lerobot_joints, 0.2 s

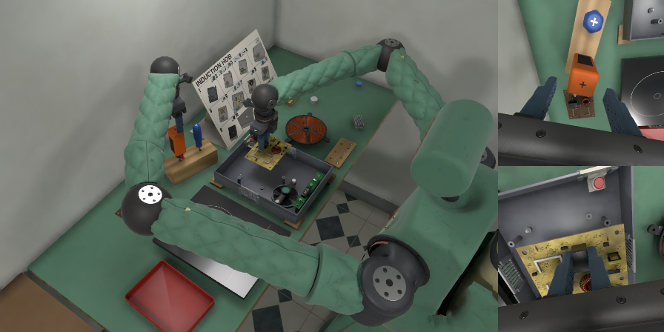R joints 90 43 -90 115 -91 90 65, 695 -124 123, 0 -1 -100, 12 -99 1, 19. L joints 106 28 -100 81 -76 89 -50, 898 99 252, 0 0 -100, -98 21 0, 64. Torso joints 587. Base. Camera 1 787 1289, 42 -51 -75, -76 -64 0
{"right_j1.pos": 90.2, "right_j2.pos": 43.0, "right_j3.pos": -90.0, "right_j4.pos": 114.7, "right_j5.pos": -90.5, "right_j6.pos": 90.3, "right_j7.pos": 65.0, "right_grip.pos": 18, "left_j1.pos": 106.0, "left_j2.pos": 28.5, "left_j3.pos": -100.5, "left_j4.pos": 81.3, "left_j5.pos": -76.0, "left_j6.pos": 89.3, "left_j7.pos": -50.4, "left_grip.pos": 58, "t1.pos": 586.6, "forward.pos": 0.0, "left.pos": 0.0, "turn_left.pos": 0.0}

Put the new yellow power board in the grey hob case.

{"right_j1.pos": 87.7, "right_j2.pos": 39.9, "right_j3.pos": -90.6, "right_j4.pos": 112.8, "right_j5.pos": -93.1, "right_j6.pos": 89.0, "right_j7.pos": 66.7, "right_grip.pos": 0, "left_j1.pos": 105.9, "left_j2.pos": 28.5, "left_j3.pos": -100.5, "left_j4.pos": 81.3, "left_j5.pos": -76.1, "left_j6.pos": 89.1, "left_j7.pos": -50.4, "left_grip.pos": 58, "t1.pos": 588.5, "forward.pos": 0.0, "left.pos": 0.0, "turn_left.pos": 0.0}
